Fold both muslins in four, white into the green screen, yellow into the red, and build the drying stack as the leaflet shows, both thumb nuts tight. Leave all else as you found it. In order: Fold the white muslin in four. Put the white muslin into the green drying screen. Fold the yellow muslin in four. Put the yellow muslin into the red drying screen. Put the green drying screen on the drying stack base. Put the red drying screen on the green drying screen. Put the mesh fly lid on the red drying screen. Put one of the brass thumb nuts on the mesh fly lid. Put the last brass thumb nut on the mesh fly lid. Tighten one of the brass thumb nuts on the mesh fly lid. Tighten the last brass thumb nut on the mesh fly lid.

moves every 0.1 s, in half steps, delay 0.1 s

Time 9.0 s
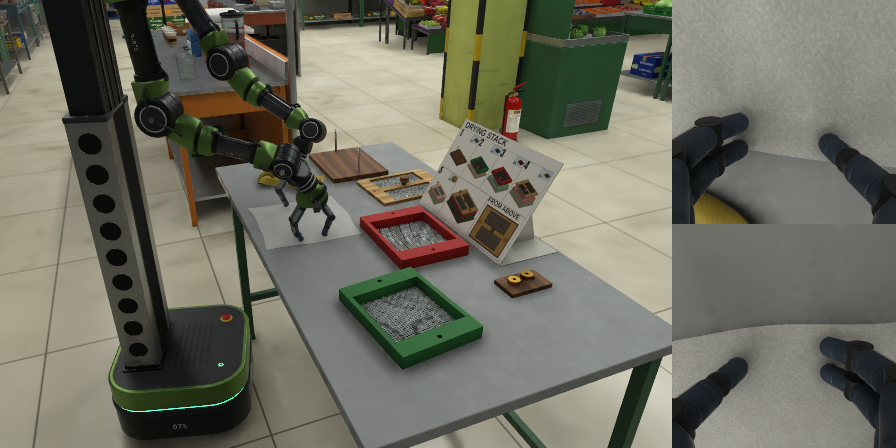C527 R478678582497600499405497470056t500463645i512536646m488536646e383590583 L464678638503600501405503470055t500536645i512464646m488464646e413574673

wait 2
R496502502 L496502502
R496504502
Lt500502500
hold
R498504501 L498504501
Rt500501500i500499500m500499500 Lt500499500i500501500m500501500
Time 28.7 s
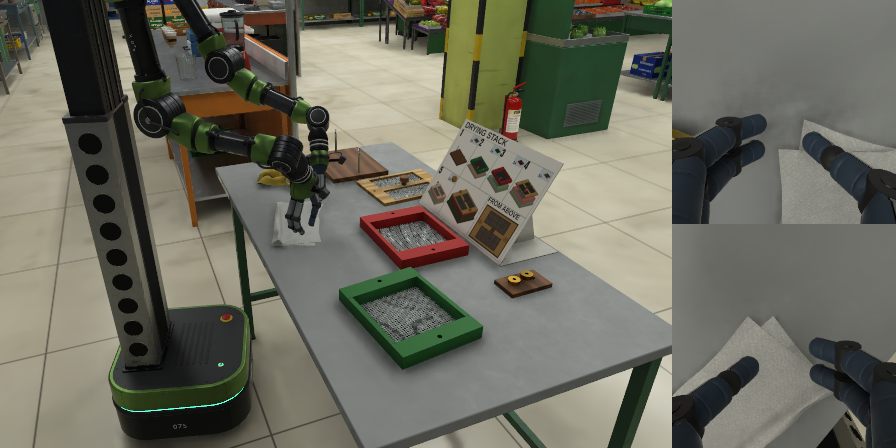C527 R475667573498600497444496417039t500471646i512528647m488528646e384590582 L483676644499600503507503400028t500523645i512478647m488478647e409579681

R529514487500448500500
R527514488500448500500
R526514489500448500500
R524520489500452500500
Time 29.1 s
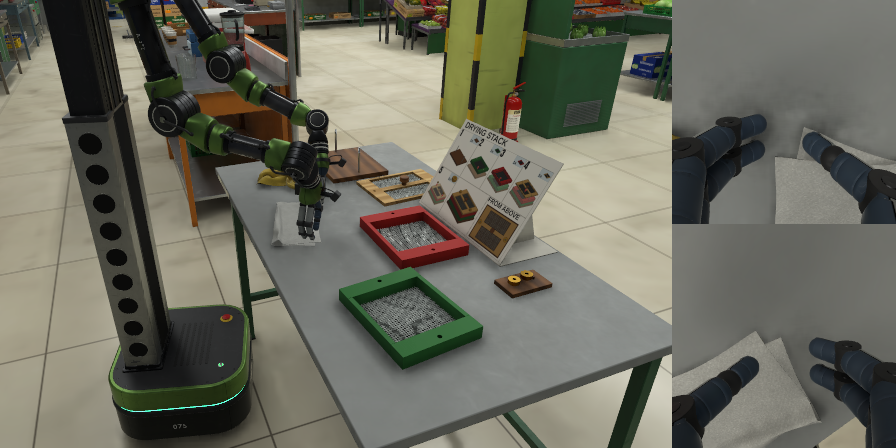C527 R480670571499600496469496405039t500471646i512528647m488528646e394588579 L484678644500600503510503401028t500523645i512478647m488478647e410578681

R520528491500456500500
R515536493500464500500
R507536497500472500500
R502528499500482500500
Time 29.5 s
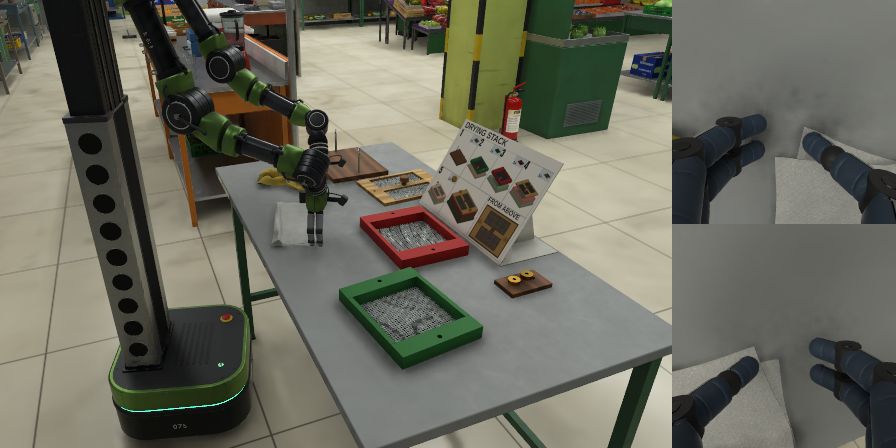C527 R483676569499600496494496400039t500471646i512528647m488528646e406585575 L484678644500600503510503401028t500523645i512478647m488478647e410578681

R498514501
hold
hold
hold
L499500503
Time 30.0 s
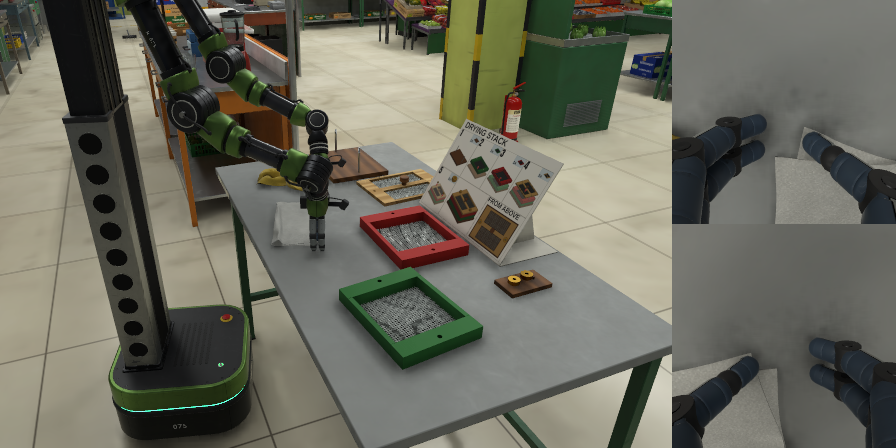C527 R483678569500600496498496400039t500471646i512528647m488528646e407585575 L484678644500600503510503401028t500523645i512478647m488478647e410578681

R499502503 L497504503
R499506503 L498506505
R497506503 L496506506
R496506502 L497504503
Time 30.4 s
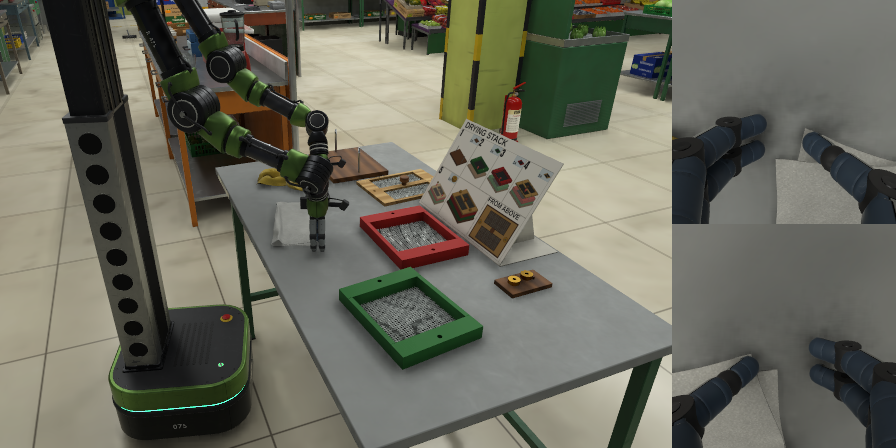C527 R483678569499600496498496400039t500472645i512528647m488528646e408584575 L484678644500600503510503401028t500523645i512478647m488478647e410578681

Rt500499500
Lt500499501
R496502502
L497502503
R497502499t500498501 L498502505
R496502495 L497502508
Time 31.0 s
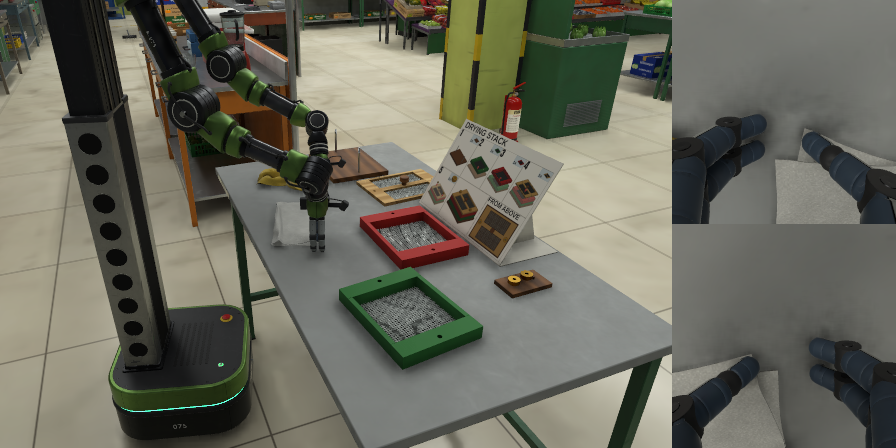C527 R483678569500600497498497400039t500472645i512528647m488528646e408584575 L484678644500600503510503401028t500523646i512478647m488478647e410578681

R497500493 L497502512
R496502491 L498500514
R497502488 L496502515
R496502486 L496502515
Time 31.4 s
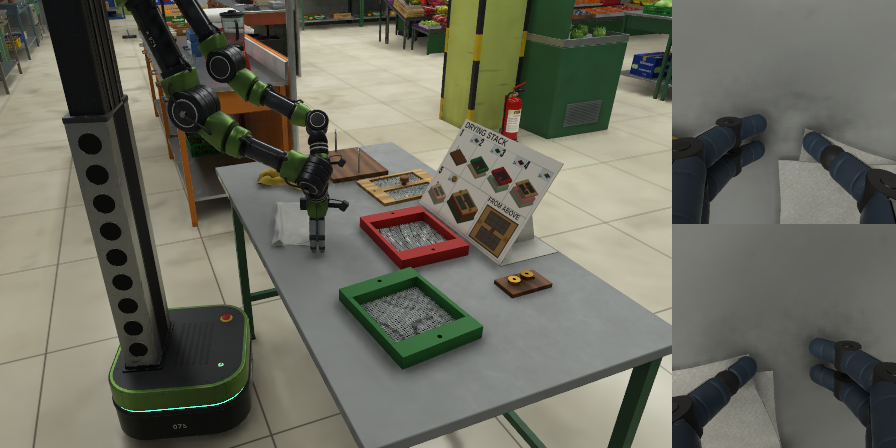C527 R483678568500600497498497400041t500470646i512528647m488528646e408584574 L484678645500600503510503401028t500524646i512478647m488478647e410578681

R497500488 L497502512
R497500488t500501500 L496502511
hold
Rt500502500 L496502506t500498499
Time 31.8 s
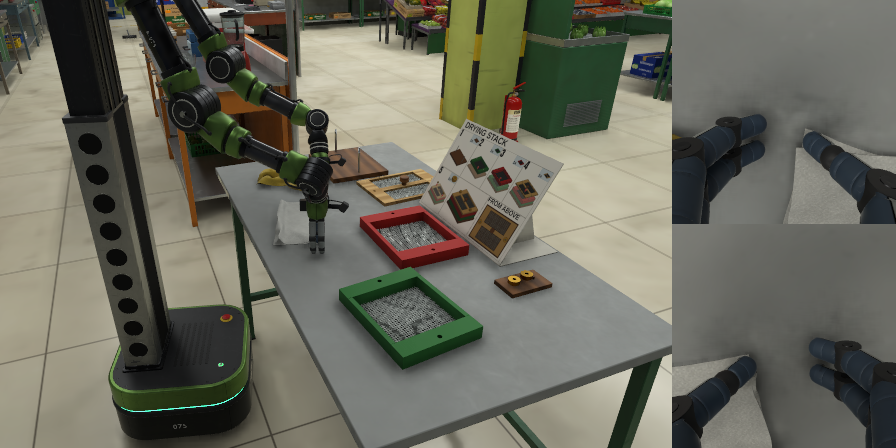C527 R483678566500600497498497400041t500469646i512528647m488528646e409584574 L484678647500600503510503401028t500524646i512478647m488478647e409578682

hold
hold
hold
hold
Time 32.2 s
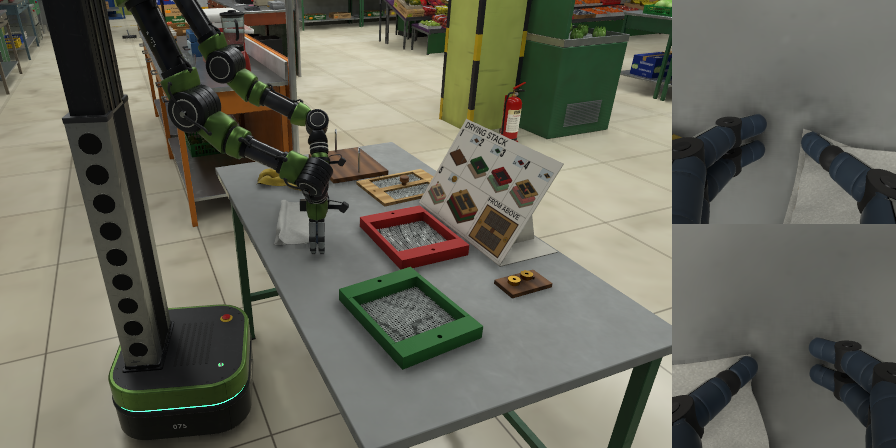C527 R483678566500600497498497400040t500471646i512528647m488528646e409584574 L484678647500600503510503401027t500522645i512478647m488478647e409579682

hold
R498478501t500502499 L496474502
R495454504t500497499i500504500m500504500 L495446504
R489434525t500488500i500513500m500513500 L487412515t500501500
R477430552500498500500t500479500i500520500m500521500 L473394532
R467444583t500481500i500518500m500519500 L454398558
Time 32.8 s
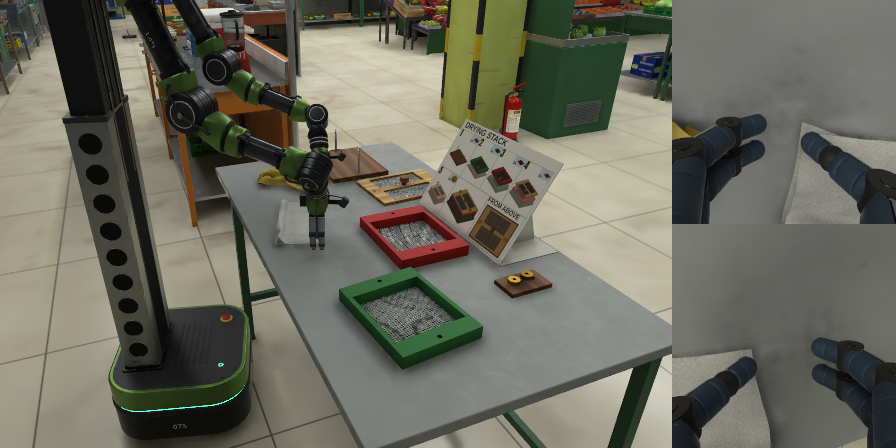C527 R483672567500600496498496400053t500464645i512535647m488534647e403586576 L483670648500600503510503401027t500522645i512478647m488478647e401583685

R460462606500496500500m500512500 L439410580
R455476616t500495500 L427430596498500501500
R453484621500496500500 L421444603
R454488623 L416454607
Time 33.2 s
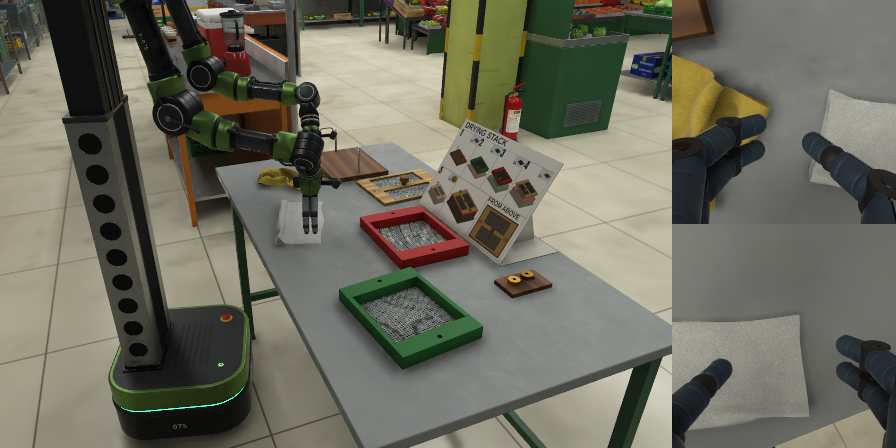C527 R478666581500600496499496400083t500449645i512549647m488549647e395588580 L476658658501600503510503401028t500523645i512478647m488478647e390587689

R453490621502496499500 L415458608498500501500
R457490609 L415458608498500501500
R463490589 L416460607
R476492559 L425464597498500501500
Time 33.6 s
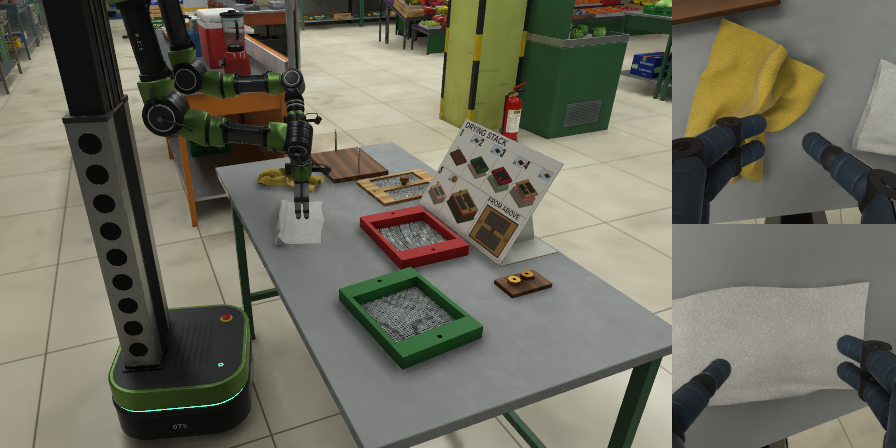C527 R471664599500600496501496400084t500449645i512549647m488550647e387590584 L463651675501600501510501401028t500523645i512478647m488478647e375590693

R485496531 L437470580
L457480552
R497500503
hold
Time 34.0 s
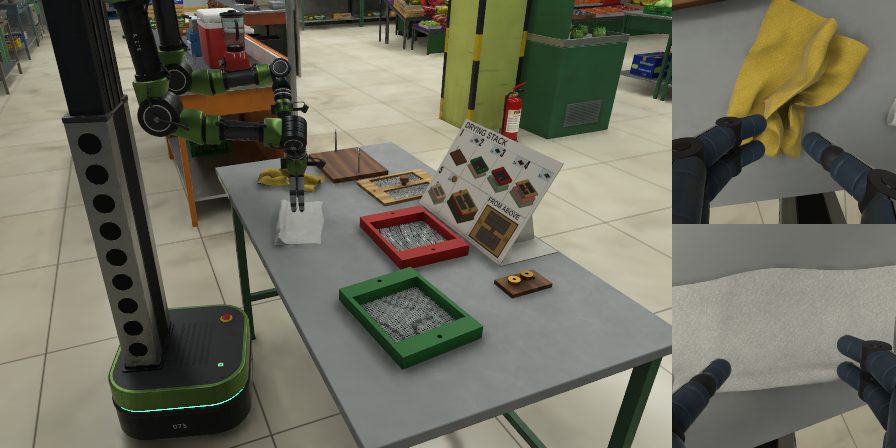C527 R468663607500600496501496400084t500449645i512549647m488550647e384590584 L453645688501600500511500401028t500523645i512478647m488478647e365590694

hold
hold
hold
R498538501
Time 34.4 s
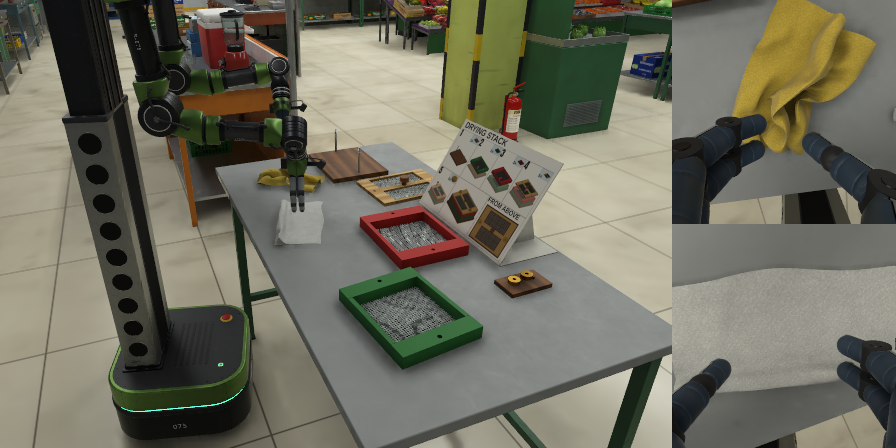C527 R468664607500600497501497400084t500449645i512549647m488550647e384590584 L452645689500600500510500401028t500523645i512478647m488478647e364590693

R500572500
R500590500 L498500501
R500578500
R498552501
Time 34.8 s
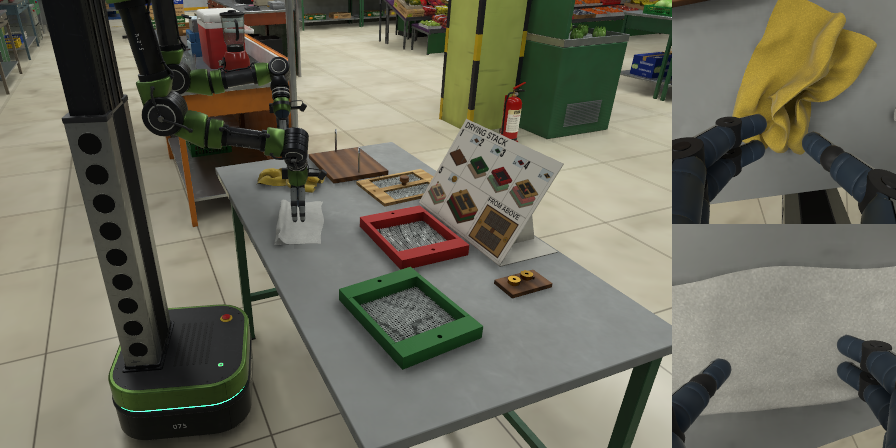C527 R468674607500600497501497400084t500449645i512549647m488550647e387590585 L452645689500600500510500401028t500523645i512478647m488478647e365590693

R498526501
hold
hold
hold
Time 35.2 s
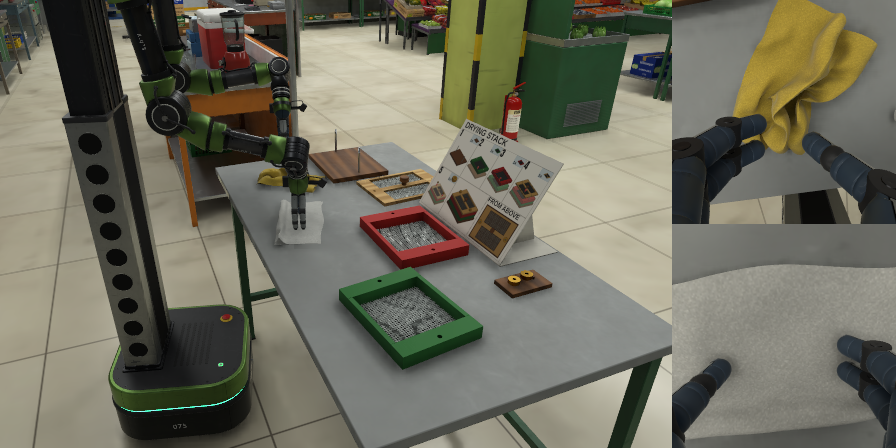C527 R468678607500600497501497400084t500449645i512549647m488550647e389589585 L452645690500600500510500401028t500523645i512478647m488478647e364590693

hold
R497502499
hold
R497504499
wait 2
R497504499
Rt500505500i500496500m500496500
Rt500503500i500498500m500498500
Rt500507500i500495500m500495500
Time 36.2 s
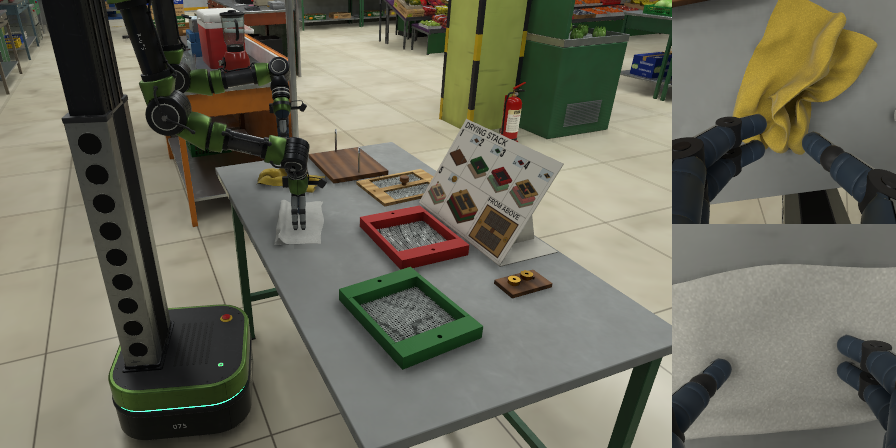C527 R468678607500600498502498400081t500450645i512548647m488548647e389589585 L452645690500600500510500401028t500523645i512478647m488478647e365590693

Rt500502500i500499500m500499500
R497506497t500506500i500496500m500496500
Rt500510500i500493500m500493500
R497504497t500512500i500492500m500492500
Rt500512500i500492500m500492500
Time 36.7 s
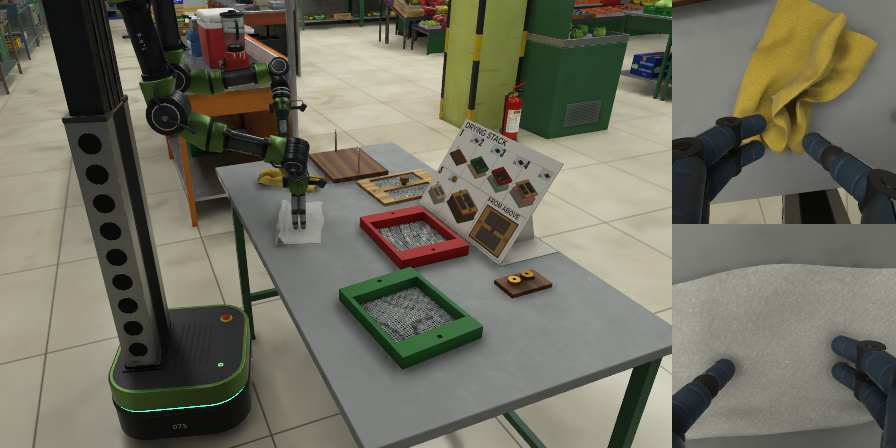C527 R468679607500600498501498400074t500454645i512544647m488544647e389589585 L452645690500600500510500401028t500523645i512478647m488478647e365590693

Rt500512499i500491499m500491499
Rt500511499i500491499m500491499
R495506498t500510499i500491499m500491499
Rt500509499i500492499m500492499
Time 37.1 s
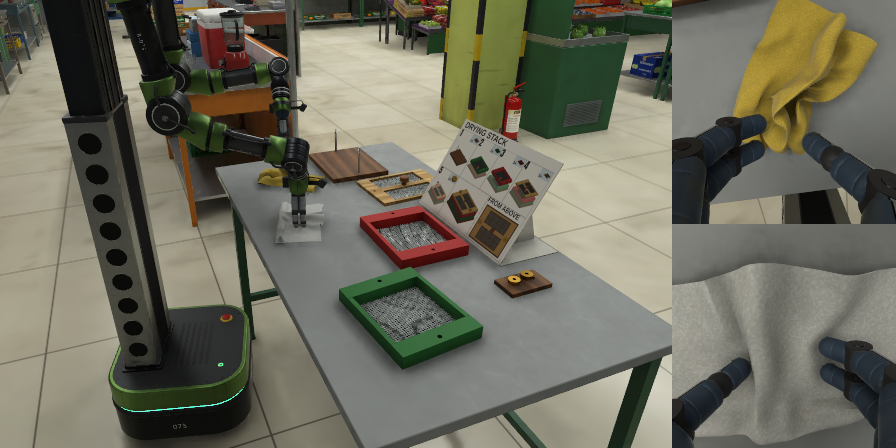C527 R468679607500600497501497400048t500468644i512533646m488533646e389589585 L452645690500600500510500401028t500523645i512478647m488478647e365590693

Rt500508499i500493499m500492499
Rt500507500i500493500m500493500
R497504499t500505500i500494500m500494500
Rt500505500i500495500m500495500
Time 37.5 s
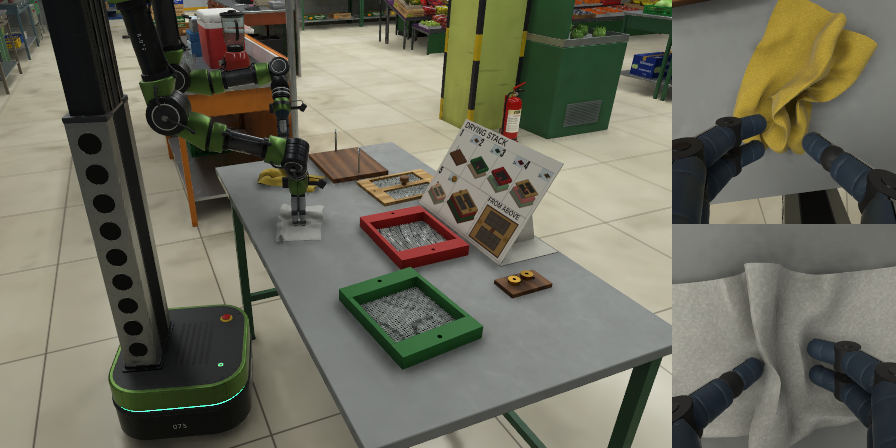C527 R468679607500600497501497400031t500477643i512524645m488525645e389589585 L452645690500600500510500401028t500523645i512478647m488478647e365590693

Rt500505500i500495500m500494500
Ri500495500
R497506499t500504500i500495500m500495500
Rt500504500i500495500m500496500
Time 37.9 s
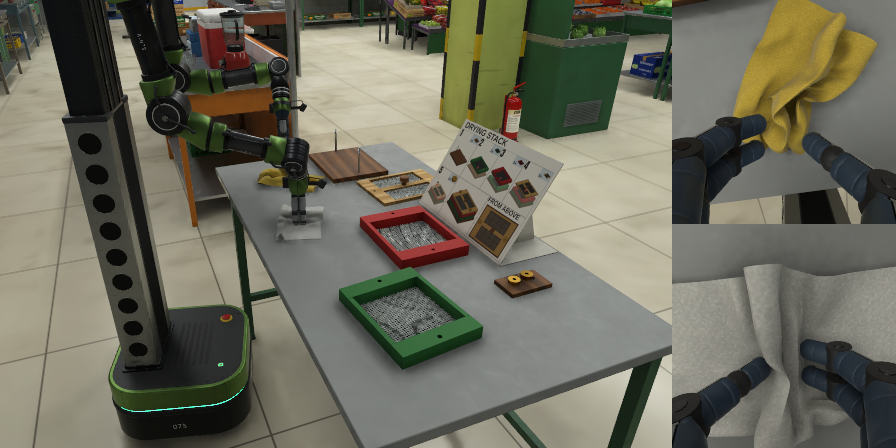C527 R468679607500600497501497400021t500482643i512520645m488520645e389589585 L452645690500600500510500401028t500523645i512478647m488478647e365590693

R496504500t500504500m500496500
Rt500504500i500496500m500496500
Ri500496500m500496500
Rt500503499i500496499m500496499
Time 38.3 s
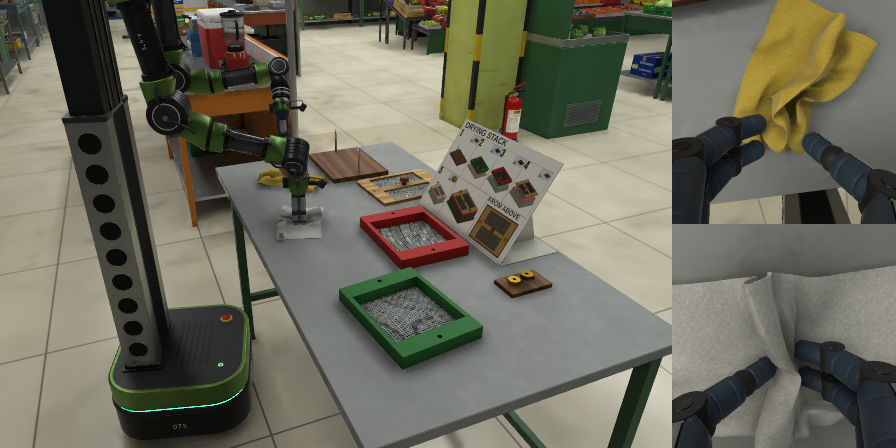C527 R468679607500600496501496400012t500486643i512515645m488516645e389589585 L452645690500600500510500401028t500523645i512478647m488478647e365590693

Rt500504499i500496499m500496499
hold
Rt500503500m500497500
Ri500497500m500497500
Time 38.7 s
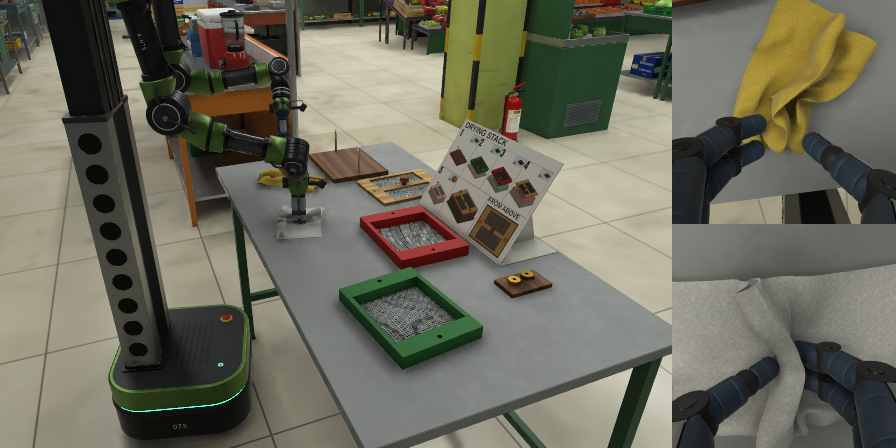C527 R468679607500600496501496400007t500489642i512512645m488513645e389589585 L452645690500600500510500401028t500523645i512478647m488478647e365590693

Rt500503500
R497498499i500497500m500497500
R497492499t500504499i500496499m500496499
R497484499
R497464499t500504499i500496499m500496499
R496444500
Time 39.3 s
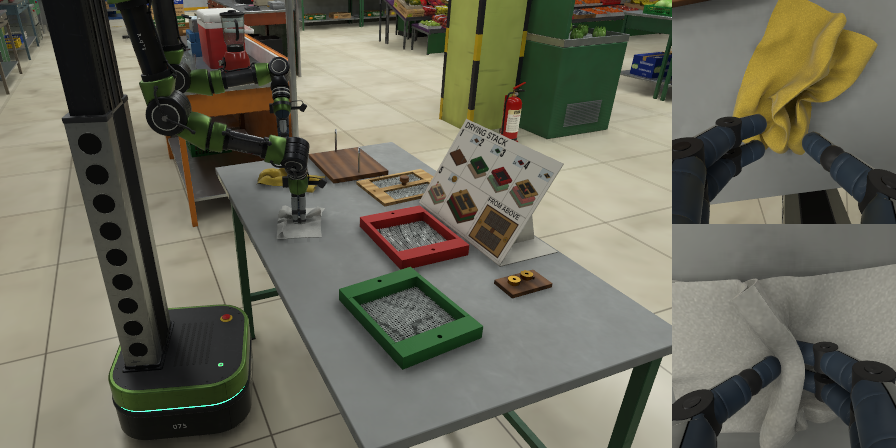C527 R468678607500600497501497400005t500490643i512511645m488511645e389589585 L452645690500600500510500401028t500523645i512478647m488478647e365590693

R497426499i500496499
R497420499t500504499m500496499
R497440499i500496499
R498464501t500505498
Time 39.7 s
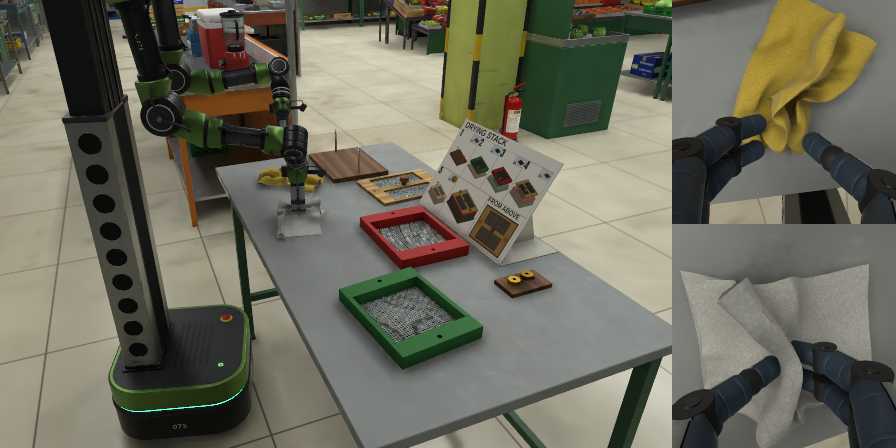C527 R468668607500600497501497400004t500490643i512511645m488511645e385590584 L452645690500600500510500401028t500523645i512478647m488478647e364590693

Ri500495499
Rm500496499
hold
hold
